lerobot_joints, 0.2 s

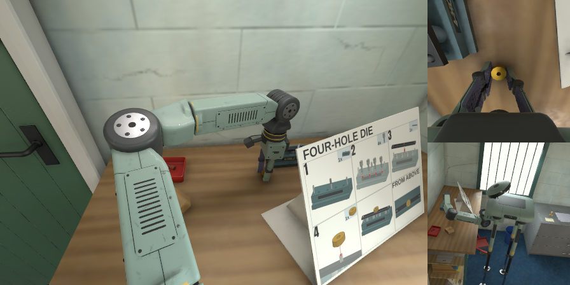R joints -32 110 89 101 71 88 -159, 696 -171 900, 0 0 -100, -100 -1 0, 28. Torso joints 608. Base. Camera 243 1 1353, 81 1 -59, 1 -100 0
{"j1.pos": -32.1, "j2.pos": 109.6, "j3.pos": 88.6, "j4.pos": 100.5, "j5.pos": 70.5, "j6.pos": 87.9, "j7.pos": -159.0, "grip.pos": 23, "t1.pos": 607.6, "forward.pos": 0.0, "left.pos": 0.0, "turn_left.pos": 0.0}

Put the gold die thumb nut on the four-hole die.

{"j1.pos": -32.2, "j2.pos": 110.7, "j3.pos": 87.4, "j4.pos": 99.7, "j5.pos": 69.3, "j6.pos": 89.0, "j7.pos": -158.5, "grip.pos": 1, "t1.pos": 607.7, "forward.pos": 0.0, "left.pos": 0.0, "turn_left.pos": 0.0}
